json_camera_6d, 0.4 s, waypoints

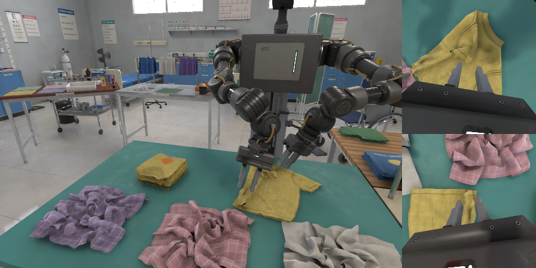R 146 169 724, -27 96 10, -96 -28 11, 30. L 319 115 862, -43 79 44, 86 20 47, 32. Base. Camera 1277, 0 -93 -37
{"right": {"position": [0.146, 0.169, 0.724], "rotation": [-0.129, 0.065, -0.990, -0.955, -0.276, 0.106], "gripper": 0.030}, "left": {"position": [0.319, 0.115, 0.862], "rotation": [-0.285, -0.576, 0.767, 0.859, 0.201, 0.470], "gripper": 0.032}, "base": [0.000, 0.000, 0.000]}

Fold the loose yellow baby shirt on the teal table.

{"right": {"position": [0.146, 0.155, 0.734], "rotation": [-0.008, 0.118, -0.993, -0.971, -0.237, -0.020], "gripper": 0.030}, "left": {"position": [0.326, 0.117, 0.848], "rotation": [-0.408, -0.569, 0.714, 0.823, 0.108, 0.557], "gripper": 0.032}, "base": [0.000, 0.000, 0.000]}
